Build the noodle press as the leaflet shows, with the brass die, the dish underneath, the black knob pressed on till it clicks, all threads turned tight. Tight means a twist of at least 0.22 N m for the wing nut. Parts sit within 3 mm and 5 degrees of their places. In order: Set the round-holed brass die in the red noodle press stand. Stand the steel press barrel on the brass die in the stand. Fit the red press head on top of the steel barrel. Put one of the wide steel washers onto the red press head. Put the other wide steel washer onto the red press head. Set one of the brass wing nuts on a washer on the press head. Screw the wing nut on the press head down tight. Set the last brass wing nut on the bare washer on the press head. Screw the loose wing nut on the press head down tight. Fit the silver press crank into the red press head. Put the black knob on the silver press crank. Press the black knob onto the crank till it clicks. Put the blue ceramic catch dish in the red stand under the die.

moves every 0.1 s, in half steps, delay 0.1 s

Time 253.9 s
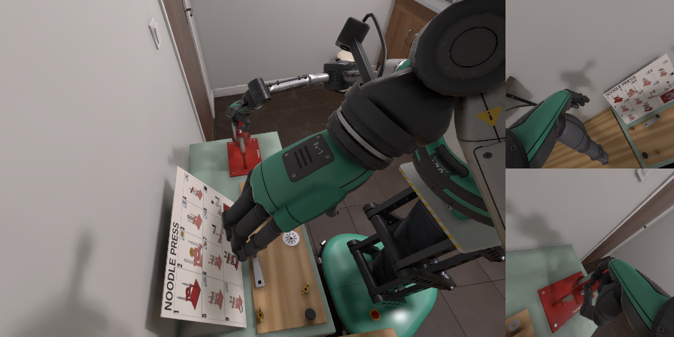C549 R475651432498600502434498575008t518530607i518562609m506544567r490541560l479540554e564619457 L503567290500600500599500515096t515512623i521394624m504394625r487393622l472396602e569577248

R501510502
R500510500
R500498500
hold
hold
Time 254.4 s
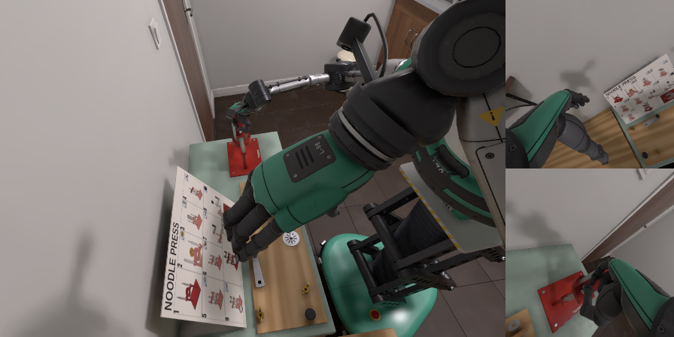C549 R475652433499600502434498575009t518529607i518562608m506544567r490541560l479540554e565619457 L503567290500600500599500515096t515512623i521394624m504394625r487393622l472396602e569577248

R500500500
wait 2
R500498500
R500496500
R500494500
R500494500
hold
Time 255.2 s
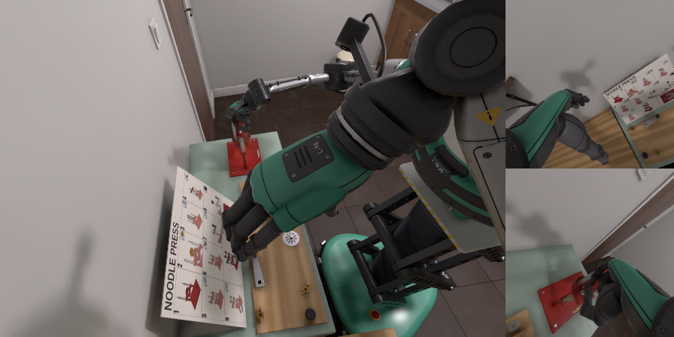C549 R475651433499600502434498575009t518529607i518562608m506544567r490541560l479540554e564619457 L503567290500600500599500515096t515512623i521394624m504394625r487393622l472396602e569577248

hold
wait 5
R502502499
R502506499
R500510500
R500510500
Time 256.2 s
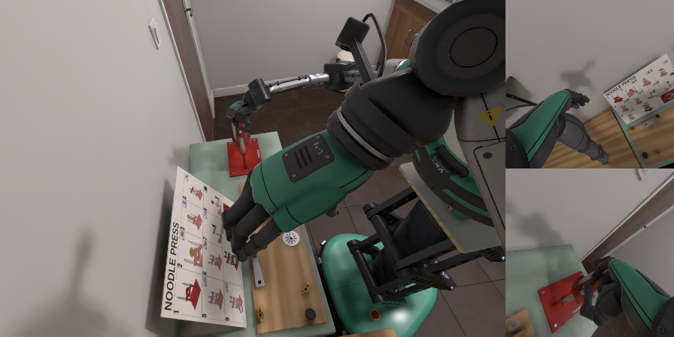C549 R475651433499600502434498575009t518529607i518562608m506544567r490541560l479540554e565619457 L503567290500600500599500515096t515512623i521394624m504394625r487393622l472396602e569577248

R500498500
Rt499502499
hold
R500500500
hold
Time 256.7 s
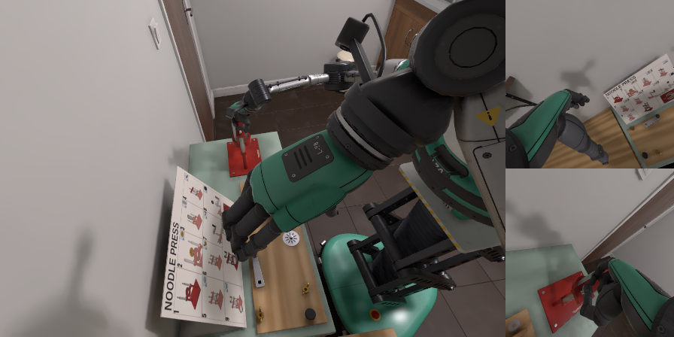C549 R475651432499600502434498575008t517530607i518562608m506544567r490541560l479540554e565619457 L503567290500600500599500515096t515512623i521394624m504394625r487393622l472396602e569577248

hold
R500498500
R500496500
R500494500
R500494500
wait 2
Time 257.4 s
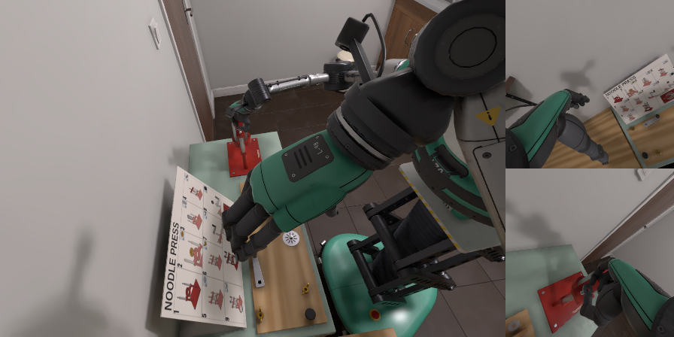C549 R475651433498600502434498575008t517530607i518562608m506544567r490541560l479540554e564619457 L503567290500600500599500515096t515512623i521394624m504394625r487393622l472396602e569577248

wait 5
R501502502
R501506502
R501510502
R500510500
R500500500t500502498
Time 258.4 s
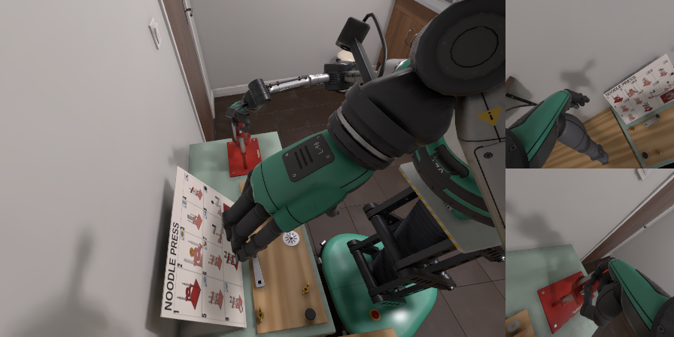C549 R475651433498600502434497575008t517530607i518562608m506544567r490541560l479540554e565619457 L503567290500600500599500515096t515512623i521394624m504394625r487393622l472396602e569577248

Rm500500499r500501499
hold
Rl500500499
hold
hold
R500496500
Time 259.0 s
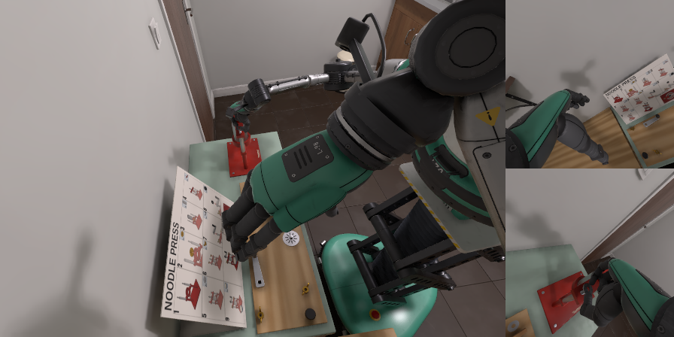C549 R475651433499600502434498575008t518530606i518562609m506544566r490542559l479540553e565619457 L503567290500600500599500515096t515512623i521394624m504394625r487393622l472396602e569577248

R500494500
R500492500
R502492499
hold
hold
